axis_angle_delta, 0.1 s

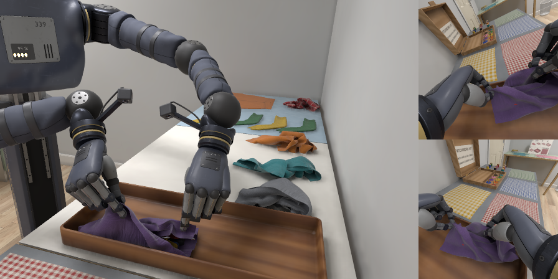R 605 -11 90, 46 32 -83, 62 -79 3, 0, tips 12 44 125, 16 54 126, 6 45 63, -10 43 56, -22 42 51. L 693 65 75, -8 -24 -97, -74 67 -10, 0, tips 16 -40 123, 17 -54 124, 7 -45 63, -10 -42 56, -22 -41 51. Base. Camera 1056 -220 401, -69 64 -34, 67 74 4

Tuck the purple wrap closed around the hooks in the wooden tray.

right position: 0.0 0.0 0.0; thumb: 0.4 2.2 -0.8; index: 0.4 -2.1 -0.9; middle: 0.0 0.0 0.0; ring: -0.1 -0.1 0.0; little: 0.1 0.0 0.0
left position: 0.4 -0.6 -0.8; rotation: 0.25 -0.57 0.78 0.1; thumb: 0.1 -1.3 -0.5; index: 0.2 1.2 -0.5; middle: 0.0 0.0 0.0; ring: 0.0 0.0 0.0; little: 0.1 0.1 0.1
base: 0.0 0.0 0.0
